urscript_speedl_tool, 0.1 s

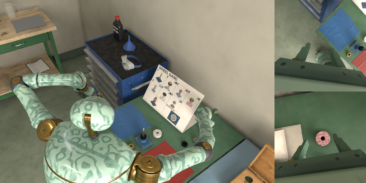R 448 1154 906, 31 91 29, 67 1 -74, 76. L -285 951 960, 15 94 29, 91 -1 -42, 60. Base. Camera 2050, 0 68 73, 100 0 0

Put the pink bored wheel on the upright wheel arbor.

speedl(in_tool([-0.040, 0.014, 0.099, 0.00, 0.00, 0.00]), a=5) # right
rq_move(78) # right
speedl(in_tool([0.000, 0.000, 0.000, 0.00, 0.00, 0.00]), a=5) # left
rq_move(115) # left
set_base([0.000, 0.000, 0.00])
